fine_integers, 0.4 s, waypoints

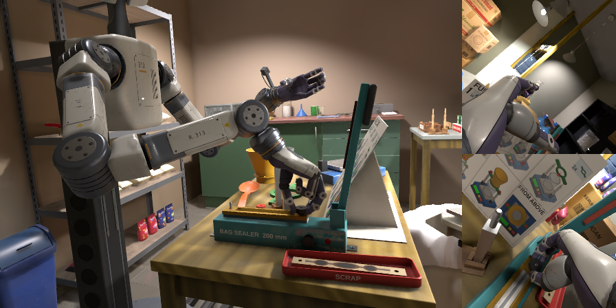R 588 -298 86, -1 0 -100, 100 9 -1, 17, tips 14 30 124, 24 63 125, 7 62 125, -10 41 57, -22 41 52. L 606 50 380, 11 -99 12, -96 -14 -22, 96, tips 15 12 123, 21 -106 124, 4 -106 125, -13 -107 122, -28 -104 102. Base. Camera 572 -985 317, -19 97 -16, 98 18 -6
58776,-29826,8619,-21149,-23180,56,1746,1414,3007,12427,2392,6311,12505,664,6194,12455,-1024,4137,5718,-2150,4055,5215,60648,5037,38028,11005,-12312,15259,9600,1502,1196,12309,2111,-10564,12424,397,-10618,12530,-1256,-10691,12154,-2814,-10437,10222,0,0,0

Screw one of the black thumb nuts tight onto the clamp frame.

58930,-29793,8616,-27984,-14193,62,232,1838,5534,11518,2187,5110,12116,544,5200,12022,-1029,4189,5664,-2122,4094,5178,60700,5075,37984,11006,-12301,15256,9600,1501,1195,12310,2112,-10563,12425,397,-10616,12531,-1257,-10692,12153,-2814,-10436,10223,-8,-1,-2
